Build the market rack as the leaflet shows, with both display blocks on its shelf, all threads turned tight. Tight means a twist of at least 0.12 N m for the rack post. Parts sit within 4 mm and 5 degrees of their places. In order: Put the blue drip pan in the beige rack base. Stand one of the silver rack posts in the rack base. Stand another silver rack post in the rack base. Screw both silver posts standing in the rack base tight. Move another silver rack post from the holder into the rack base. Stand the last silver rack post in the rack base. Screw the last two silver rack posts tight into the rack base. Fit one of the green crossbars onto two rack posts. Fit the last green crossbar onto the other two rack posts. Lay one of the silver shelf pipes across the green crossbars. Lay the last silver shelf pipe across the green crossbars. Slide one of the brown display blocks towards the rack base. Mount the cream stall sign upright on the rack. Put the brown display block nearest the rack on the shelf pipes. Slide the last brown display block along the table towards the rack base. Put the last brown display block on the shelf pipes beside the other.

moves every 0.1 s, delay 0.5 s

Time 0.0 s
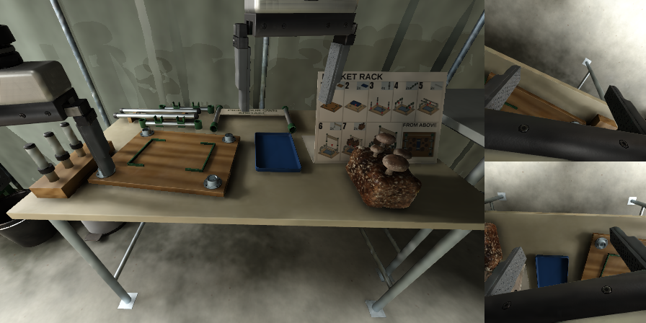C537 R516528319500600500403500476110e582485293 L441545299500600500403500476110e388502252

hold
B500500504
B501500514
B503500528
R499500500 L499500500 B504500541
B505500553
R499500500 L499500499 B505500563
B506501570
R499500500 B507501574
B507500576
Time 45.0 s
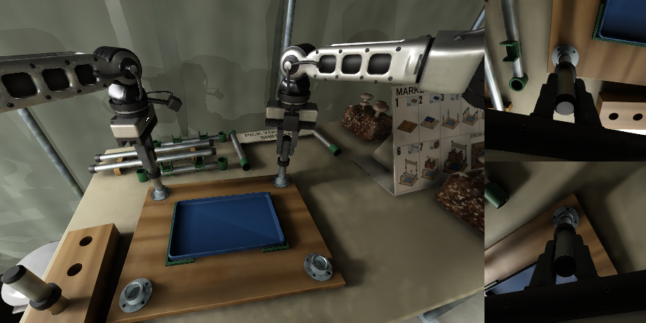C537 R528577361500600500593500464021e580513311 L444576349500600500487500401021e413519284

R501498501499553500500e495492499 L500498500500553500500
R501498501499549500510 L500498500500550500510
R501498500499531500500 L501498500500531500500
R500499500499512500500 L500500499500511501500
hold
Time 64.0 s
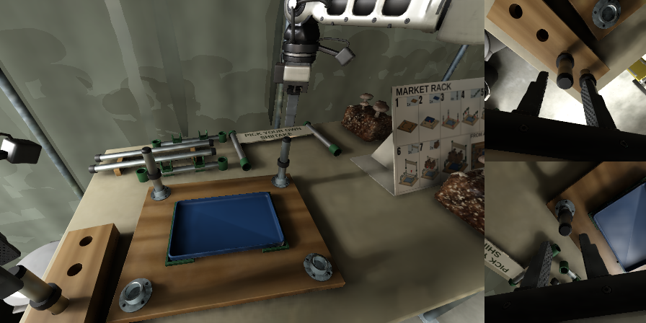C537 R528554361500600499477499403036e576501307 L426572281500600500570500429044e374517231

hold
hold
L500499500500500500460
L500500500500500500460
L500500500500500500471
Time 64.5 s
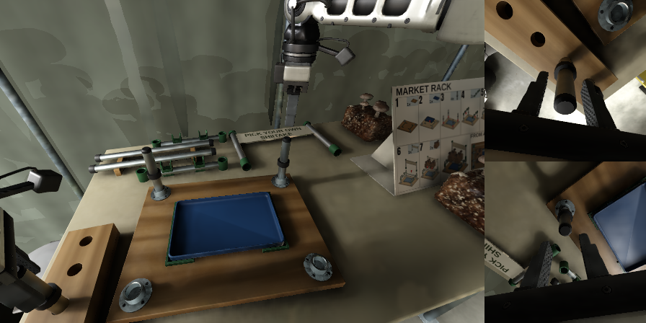C537 R528554361501600499477499403036e576501307 L426581281500600500570500429044e374520232

hold
hold
hold
L500491500
L500482501e501490497
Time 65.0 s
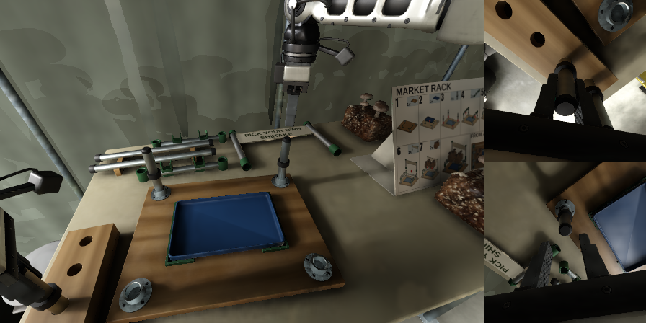C537 R528554361501600499477499403036e576501307 L426581281500600500570500429021e374520232

L503474503500498500500
L507470506500495500500
L515469515501489500500
L523472524500483500500
R500500500 L532476533500477500500
L537479538500473499500e531470543
L539480540500472499500e536471541
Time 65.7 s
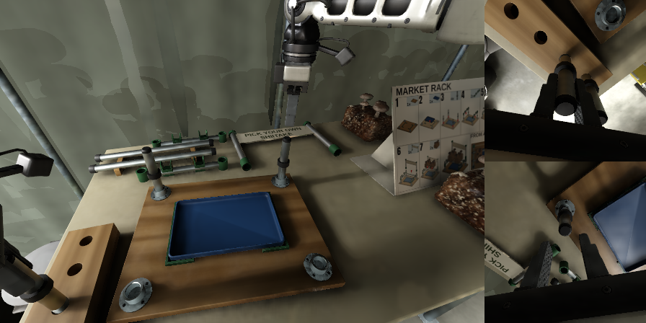C537 R528554361501600499477499403036e576501307 L428571282500600500573500431021e375515232

L540481541501472500500
L540482540501472500500
L540482540500472500500
L539483540500472499500
L538486539501473500500
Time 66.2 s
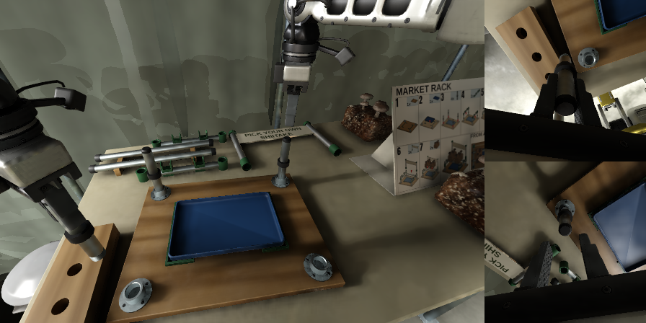C537 R528554361501600499477499403036e576501307 L444558299500600499595500467021e389500253

L533490534501476500500
L526494527500481500500
L514497516500489500500
hold
hold
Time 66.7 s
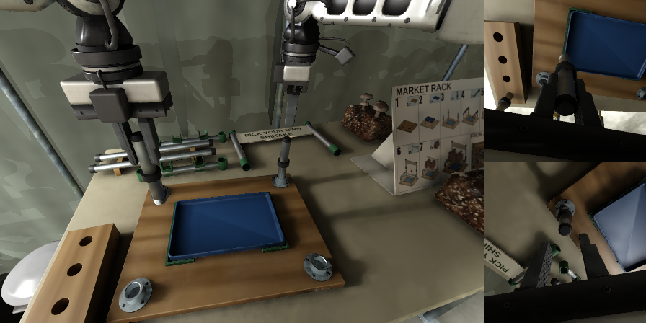C537 R528554361501600499477499403036e576501307 L467549323500600500597500523021e413493271

hold
hold
hold
B496500498
B485500490
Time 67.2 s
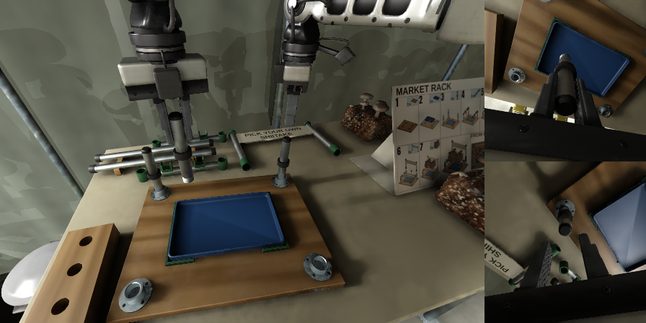C537 R528554361501600499477499403036e576501307 L472548328500600500593500536021e423493276

L501499499 B470501480
L502498498501500500500 B456501471
R501499498 B446501465
R501499499 B442502462
B444502463
L500500500 B451502468
B462501475
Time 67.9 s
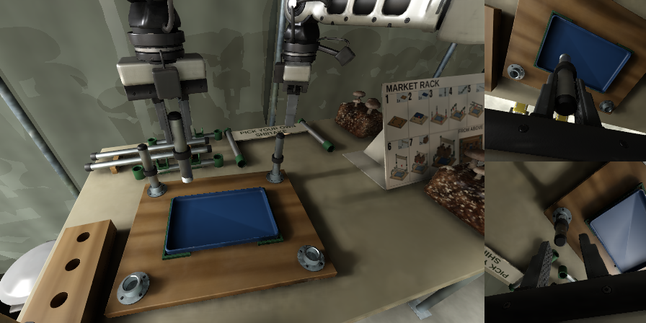C537 R528554361501600499477499403036e577501304 L472548328500600499593500536021e425493274

B477500484
L498501501 B494500494
R499502502 B512500500
B528500501
B542500500
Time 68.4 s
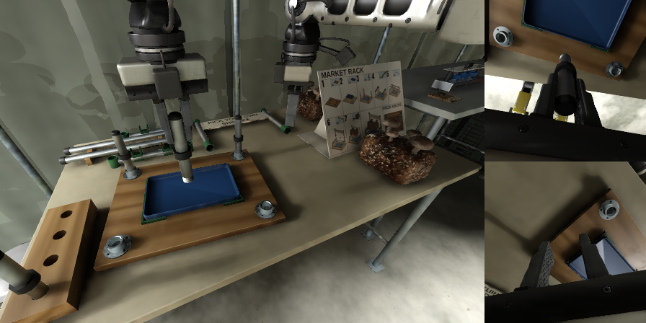C537 R528554361500600499477499403036e577501305 L472547329500600501593500536021e424493275

B551500500
L500500501 B555500500
B553500500
B545500500
B531500500
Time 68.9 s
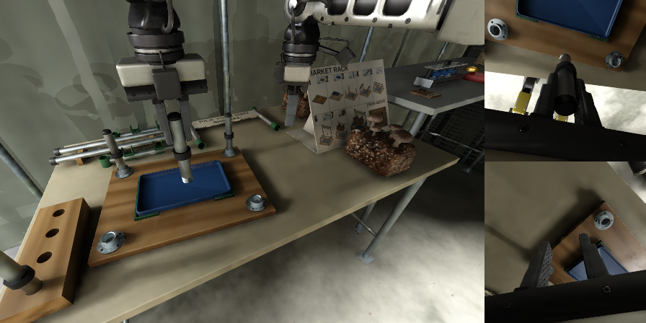C537 R528554361500600499477499403036e575501310 L472548328500600501593500536021e422493279

B515500500
R500498498 B501500505
B492500516
B486500532
R498500500 B482499546
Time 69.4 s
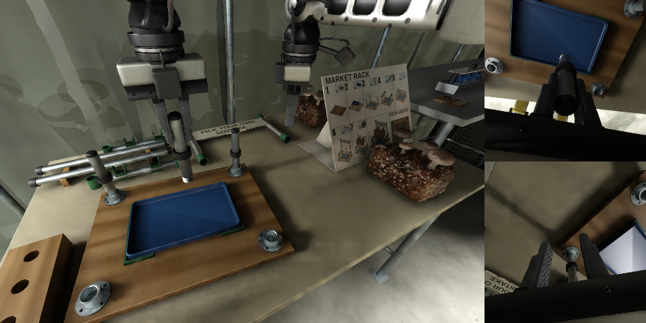C537 R528554361501600499477499403036e576501308 L472548328500600500593500536021e423493276

B479499557
L499500499 B476499566
B474498571
B473498573
R500500500 L500499500 B473498571
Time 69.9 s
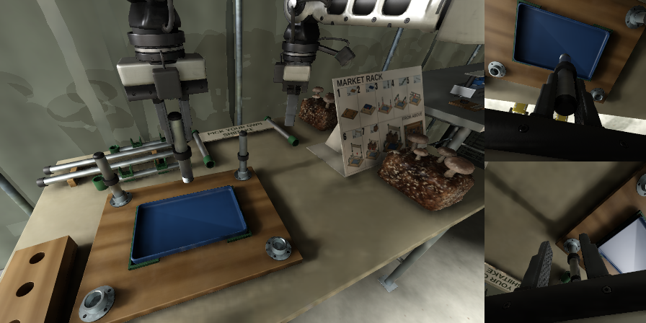C537 R528554361500600499477499403036e574501308 L472548328500600500593500536021e422493273

B475498566
B479499557
R501500500 L502500500 B483499546
B488500533
R502500500 B494500518
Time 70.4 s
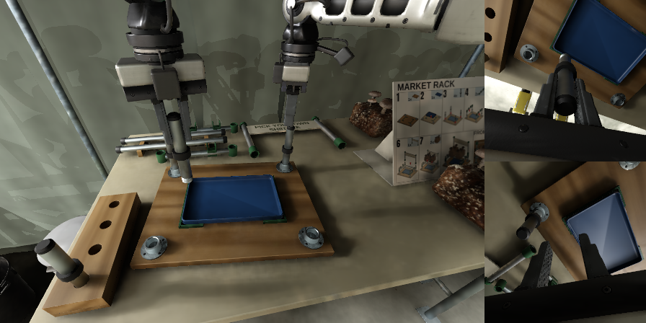C537 R528554361501600499477499403036e573501308 L472548328500600500593500536021e421493272

L501500501
R502501501
hold
hold
L500499500
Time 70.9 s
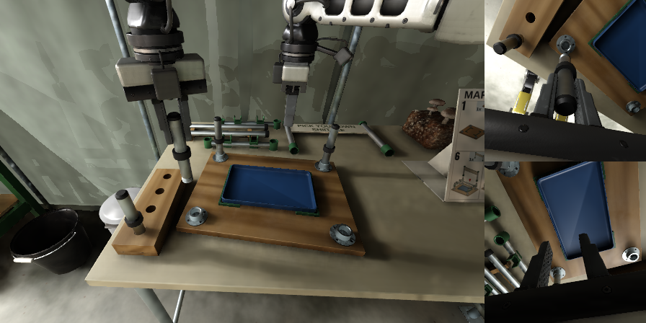C537 R528554361501600499477499403036e575501308 L472548328500600501593500536021e422493275

hold
hold
R489500494500492500508 L491505488500495500500
R477500488500482500500 L481510475499490500500
R466499482500474500500 L470511464499485499500
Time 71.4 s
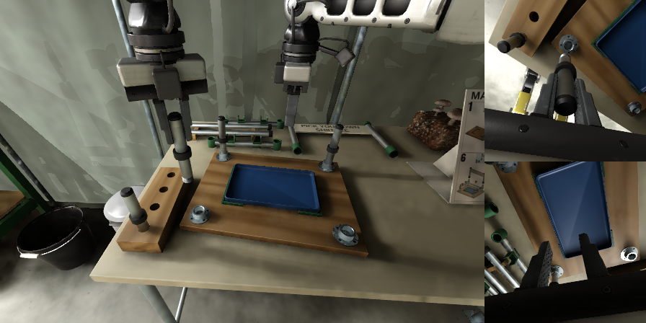C537 R528554361500600499477499403036e576501307 L472548328500600500593500536021e423493276

R461499480500470500500 L466511459498482499500
R458499478500468500500 L463510456498481500500
R457499477500467500500 L460509456499480500500
R457499477500467500500 L459506456499480500500e462501454
R456500477500467500500 L458504457499480500500
R456500478500467501500 L457502458499480501500
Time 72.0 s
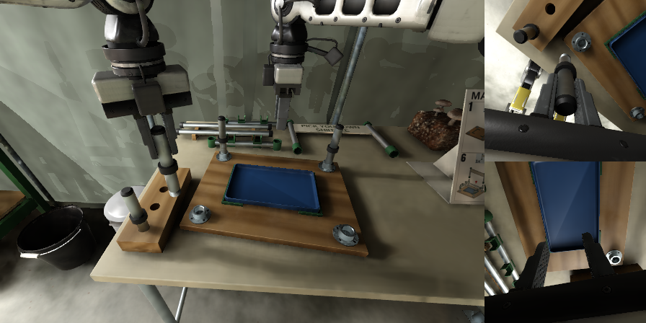C537 R518554356501600499506499400044e571501309 L463551317501600500586499551021e408491266

R457500478500467501500 L456502458500480501500
R457500477500467500500 L457502459500480501500e466534449
R457501477500467500500 L458503461500481501500e469545453
R457502478500467500500 L463504466500484502500e477546461
R457502478500467501500 L470504473500488502500
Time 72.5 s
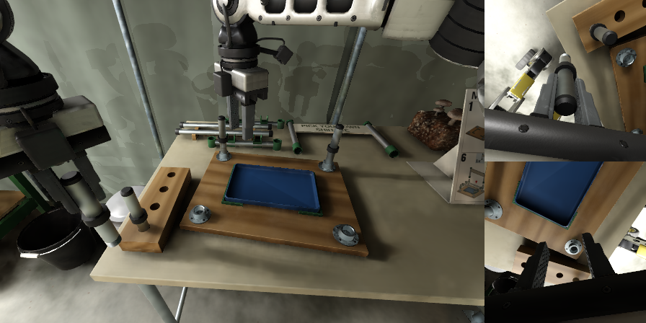C537 R495554343501600500562499422044e557501311 L442555294502600499562500578021e388494241

R457504478500467501500 L483503484
R458505478500467500500 L493500495499498501500
R460510479500467500500
R462513481500468500500
R469516484500473501500 L500500500
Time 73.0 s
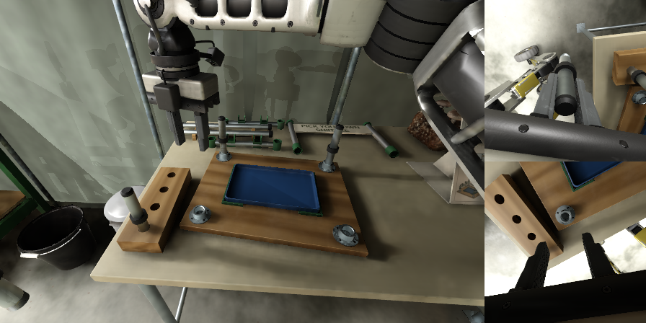C537 R472554331501600500596499473044e538503310 L422557274501600501534499594021e374515218

R478516489500479501500
R489510495500488500500
R497503498500496500500
hold
hold
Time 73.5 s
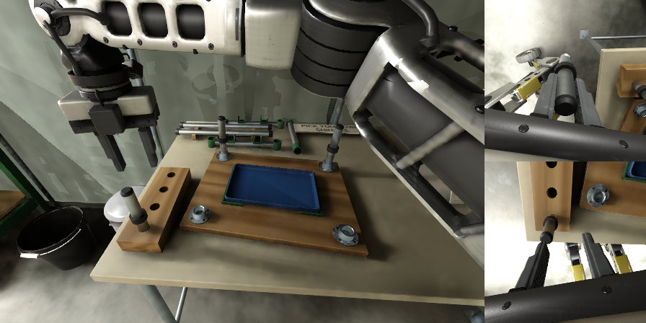C537 R450559320501600500595499532044e519509305 L419558271500600500530500595021e374517217

hold
hold
R500500501 L500499501
hold
R500500501
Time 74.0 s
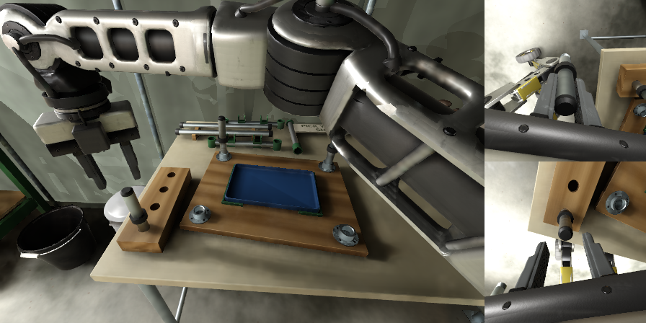C537 R446562318500600500589500545044e517511304 L419558271500600500530500595021e374517217

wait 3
R500509500
R500519500
R500526500
R500527500
R500527500
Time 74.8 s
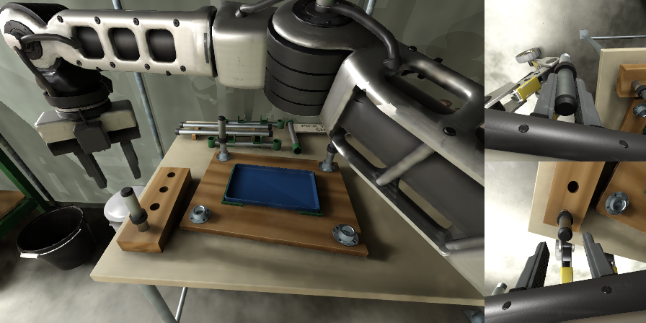C537 R446562318500600500589500545044e517511304 L419558271500600500530500595021e374516217

R500525500
R500519499
R500513500
R500507500
hold
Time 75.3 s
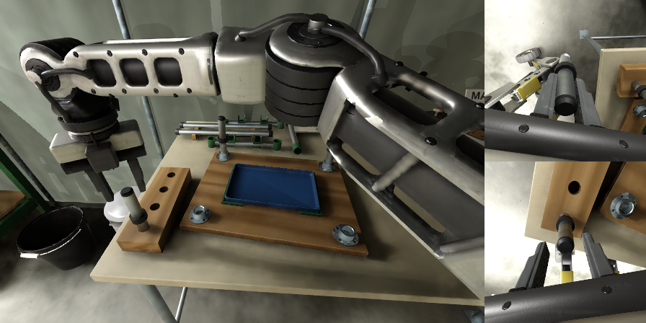C537 R446574318500600500589500545044e517516307 L419558271500600500530500595021e374516217

hold
R500500500500500500460
R500500500500500500460
R500500500500500500468
hold
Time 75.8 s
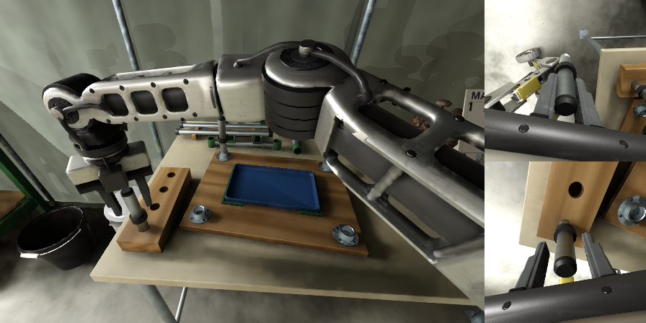C537 R446581318500600500589500545044e517519307 L419558271500600500530500595021e374516217

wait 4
R500491500 L500499501
R501481500500499500500 L502497502500499500500
R504473500500497500500 L508491509500496500500
R511472500500494500500 L516486518500493500500
R527477500499487500500 L525484529500491500500
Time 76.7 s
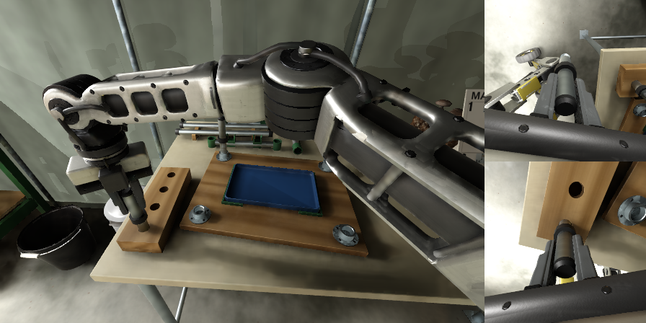C537 R446581318500600500589500545021e517519307 L419558271500600500530500595021e374516217

R541484500499480500500e542484514 L533484538501488500500e524458541
R552491501500474500500 L538487544501487500500e530459546
R559496500500470500500 L540491545500487500500e534466547
R561498499500469500500 L541494546500487499500
R562498499499469499500 L541497546501486499500
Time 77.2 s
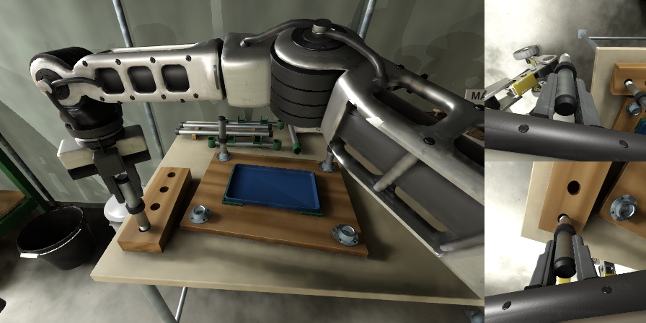C537 R449570318500600500586500551021e523513309 L423554277500600500523500597021e377506226

R562498499499469499500 L541500546501486500500
R562499500500469500500 L541503545501486500500
R562500500500468500500 L542508543501487500500
R562500499499468499500 L541514540501487499500
R562500499499469499500e558510479 L537524535500487499500
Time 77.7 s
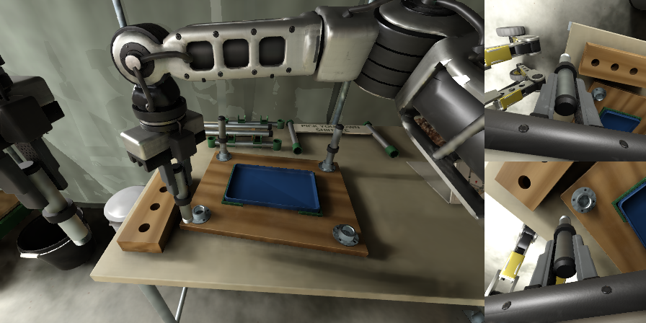C537 R482566318499600500545500589021e554510315 L446548303500600500497500600021e396490251

R562500500500469500500 L531532530500488500500
R561500500500469500500 L522535521501492500500
R561501500500469499500 L513533512501495500500
R561502499500469499500 L504521505
R560503499500469499500
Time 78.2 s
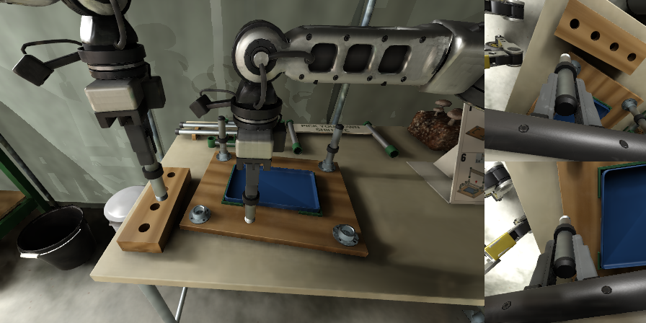C537 R511566318499600500494500600021e586516309 L466553323500600500475500597021e419491272

R552504500499473500500 L499500500
R541505500499479499500
R523503500500488499500
R508501500
hold
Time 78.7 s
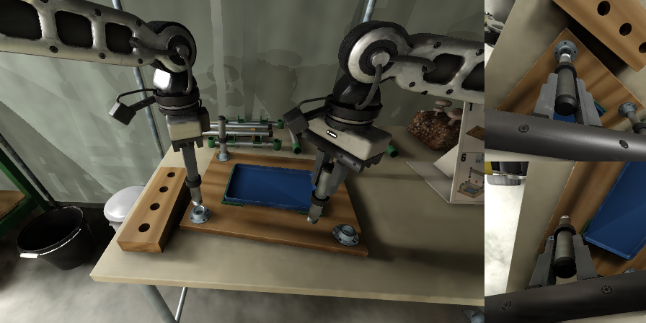C537 R547567317499600500437499577021e613525289 L474567331500600500464500593021e426497279

hold
R499503500 L500503500
R499506499 L501506500
R499509499 L501510500
R500510499 L501511499
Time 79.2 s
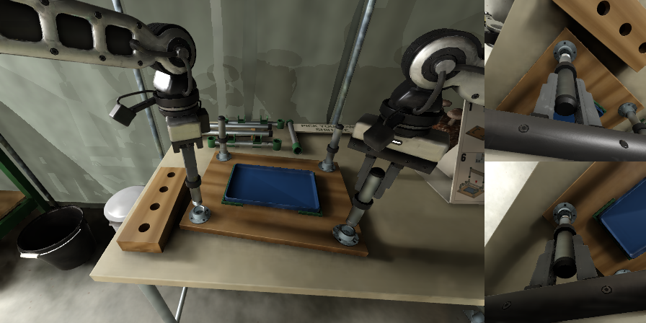C537 R558568317500600499422500563021e619529281 L474567331500600500464500593021e426497279

R500511500500500501500 L500512499499500500500
R500511500 L500512500
R500510500 L500511500
R500508500 L500508500
R500505500500500500500 L500505500
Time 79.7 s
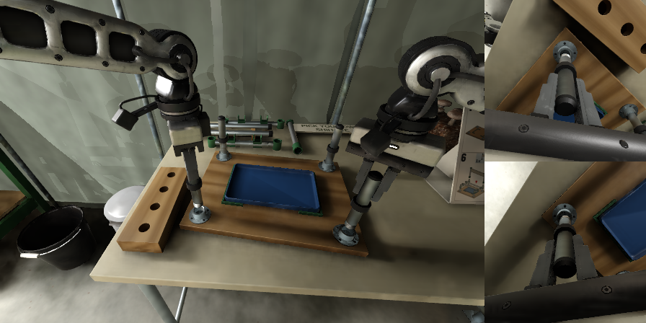C537 R558571317500600499422500563021e619529281 L474571331500600500464500593021e426498280

R500501500
hold
hold
R499500501500517500500 L501499500500523500500
R499500501500534500500e499496500 L501499500500546499500
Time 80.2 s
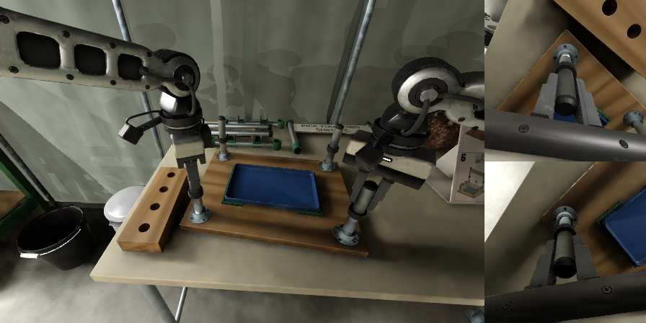C537 R558576317500600499422500563021e619531280 L474576331500600499465500593021e426500282

R499500501500541500500 L501499500500556499500
R499500501499541500500 L501499500500556499500e495508503
R499500501499541500500 L501499500499556499500
R499500501499541500500 L501499500499556499500
R499500501499542500500 L501499500499556499500
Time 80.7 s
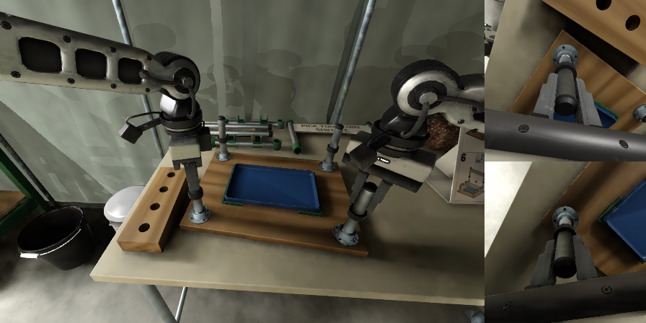C537 R558576317499600499439500580021e619530280 L474576331500600500496500600021e425502282

R499500501499542500500 L501499501499556499500
R499500501499542500500 L501499501499556499500
R499500501499541500500 L501499501499556499500
R499499501498541500500 L501499500499556500500
R499499501498542500500 L501499500499556500500
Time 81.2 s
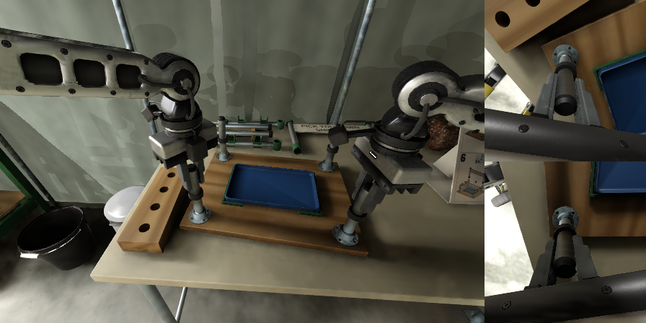C537 R558577317499600500510500600021e620530279 L474577331499600500583500555021e422507284

R499499501498542500500 L501499500499556500500e500506502
R499500501498541500500 L501499500499556500500
R499499501498541500500e498495502 L501499500499556500500
R499499501498542500500 L501499500499556500500
R499499501498542500500 L501498500499556500500
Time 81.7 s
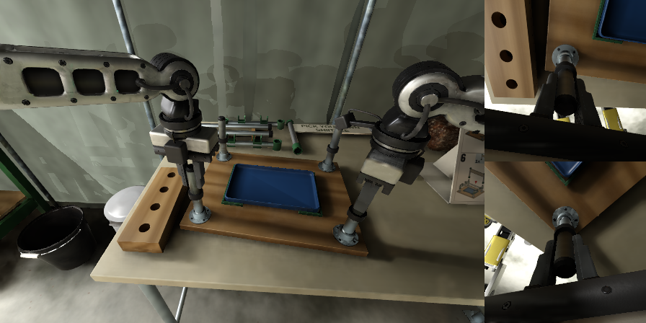C537 R558577317499600500580500560021e620531279 L474577331500600500585500448021e419513285

R499499501498541500500 L501499500499557500500
R499499501498541501500 L501498500499557500500
R500499501499542501500 L501498500500556500500e500504501
R500499501499542501500 L501498500500556500500
R499499501499542501500 L501498500500556500500
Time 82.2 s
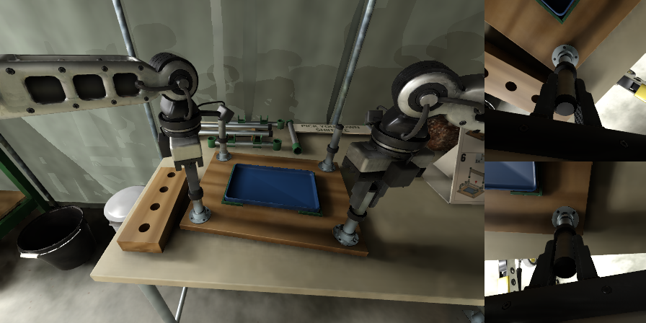C537 R558577317500600500600500496021e620530280 L474577331500600500510500401021e418517285

R499499501499542501500 L501498500500556500500
R500499501499541501500 L501498500500556500500
R500499501499541501500 L501498500500556500500e500501500
R500499501499542501500 L501498500500556500500
R500499501499542501500 L501498500500556500500
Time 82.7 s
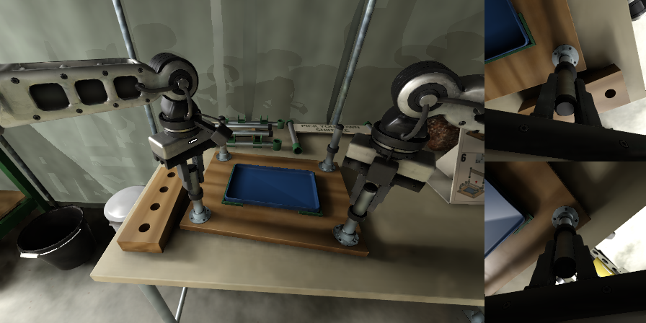C537 R558577317500600500570500429021e620530280 L474577331500600500420500440021e418520286

R500499501499539501510e500497499 L501498500500552500510
R500499501499525501500 L501498500500533500500
R500499501499510501500 L500498500500513500500
hold
R500500499499496500500 L499501499500496500500
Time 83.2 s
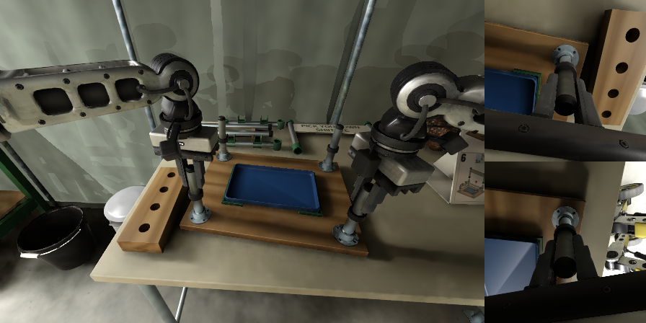C537 R558577317500600500496500400021e619530280 L474577331500600500412500547021e418522286

R500500499500477500500 L500501499500477500500
R500500500500457501500 L500500500500458500500
R500500500500447501500 L500500500500449500500
R500500500501445501500 L500500500500447500500
R500500500501445501500 L500500500500446500500e501493499
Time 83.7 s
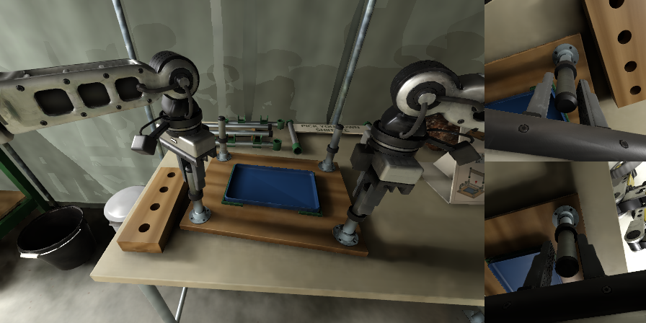C537 R558577317499600499483499401031e619529280 L474576331500600500422500562031e418523286

R500499500501445500500 L500500500500446500500
R500500500501445500500e498497501 L500500500500447500500
R499500500500445500500 L500500500500447500500
R500500500500445501500 L500499500500447500500
R500500500500445501500 L500500500500447500500
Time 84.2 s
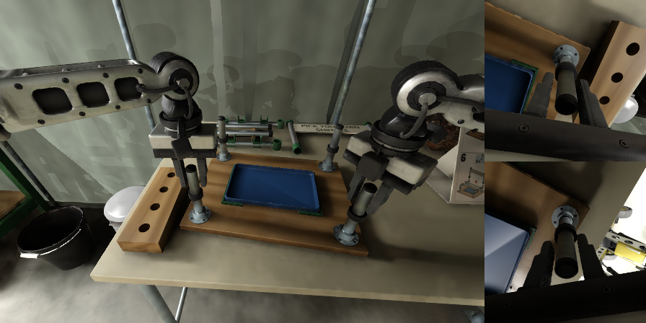C537 R558577317499600499567500426031e620530280 L474576331500600500402500479031e418521286

R500500500501445501500 L500500500500447500500
R500500500501445501500 L500500500500446500500e503491499
R500500500501445500500 L500500500500446500500
R500500500500445500500 L500500500500447500500
R500500500500444500500e500498500 L500500500500447500500
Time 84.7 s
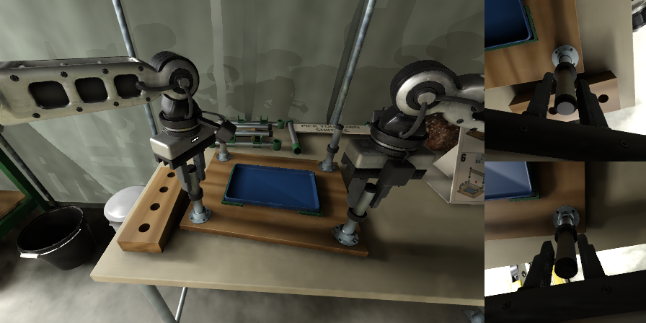C537 R558577317499600499598501518031e619530280 L474576331500600500463500407031e418518286

R500500500500444501500 L500500500500447500500
R500499500501445501500 L500500500500447500500
R500500500500445501500 L500500500500446500500
R500500500500445500500 L500499500500446501500
R500500500500445500500 L500500500500447500500e504490498
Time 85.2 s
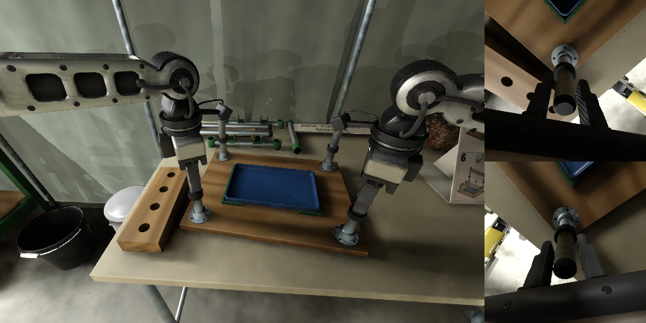C537 R558577317500600499537501593031e619530280 L474576331500600500557500418031e419514285

R500500500501445501500e499497499 L500500500500447500500
R500500500501445501500 L500500500500447500500
R500500500500445501500 L500500500500447500500
R500500500500445500500 L500500500500446500500
R500500500500445500500 L500500500500446500500
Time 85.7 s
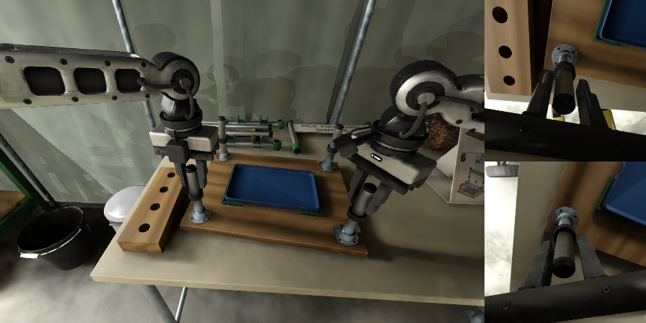C537 R558577317500600499440501580031e619531280 L474576331500600500600500502031e420511284

R500500500501444501500 L500500500500447501500
R500500500501445501500 L500500500500447500500e508487497
R500500500500449500500 L500499500500450500500
R500500500500467500500 L500499500500469500500
L500500500500489500500
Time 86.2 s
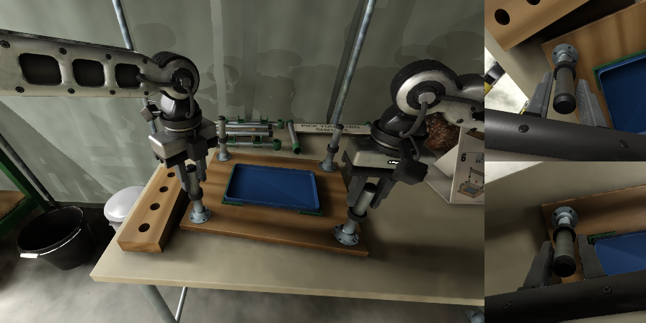C537 R558576317499600499400499492031e619530280 L474576331500600500554500584031e422506283

R501500500500498500500 L500500500500498500500
R500500500500500500469 L500500500500500500469
hold
R500500500
hold
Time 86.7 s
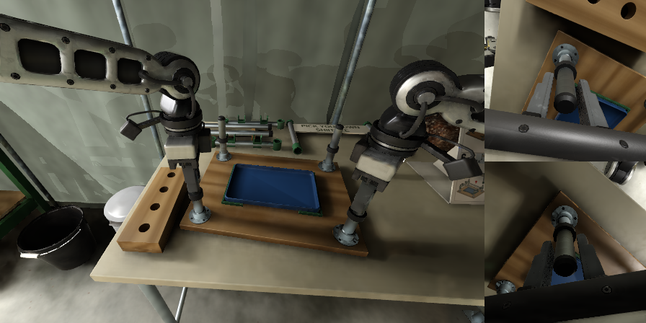C537 R558577317499600499429499429031e619531280 L474576331500600500490500599031e425501282

hold
hold
hold
R500500500499522500500 L500500500499520500500
R500500500499545500500e500497499 L500500500499540500500
R500500500499554500500 L500500500500549500500
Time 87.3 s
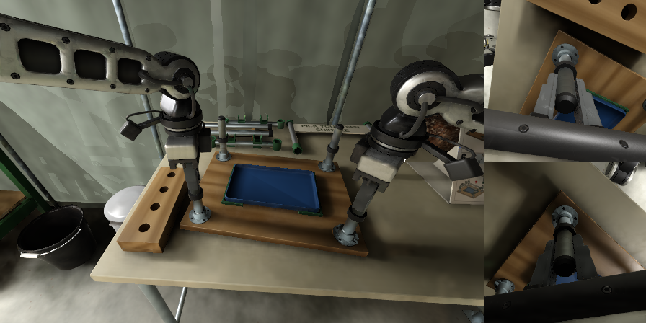C537 R558577317500600499429499429021e619531280 L474576331500600500489500599021e425501282

R500500500499554500500 L500500500500549500500
R500500500499554500500 L500500500500549500500
R500500500499554500500 L500500501500549500500
R499500499499554500500 L500500501500549500500
R499500500499554500500 L500500501500549500500
R499500500499554500500e500498500 L501500501500550500500
